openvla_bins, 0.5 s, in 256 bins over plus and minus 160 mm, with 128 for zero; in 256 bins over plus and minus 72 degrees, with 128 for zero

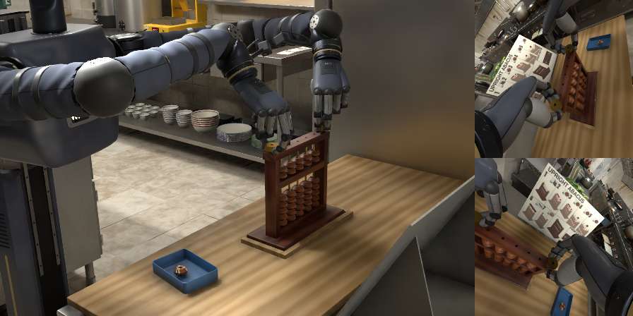R 67 -26 1196, 3 94 35, 73 22 -64, 20, tips 17 30 124, 23 65 125, 6 65 125, -10 41 57, -22 41 51. L 183 -75 1322, 3 94 35, 5 -35 94, 20, tips 16 -30 124, 24 -65 125, 6 -65 125, -10 -42 57, -22 -41 51. Base. Camera 614, -3 -94 -34

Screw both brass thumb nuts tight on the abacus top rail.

128 128 128 129 158 139 61 129 117 131 129 135 129 128 136 131 128 127 128 128 128 128 128 128 128 129 157 139 62 130 140 131 129 121 130 128 120 130 128 128 128 128 128 128 128 128 128
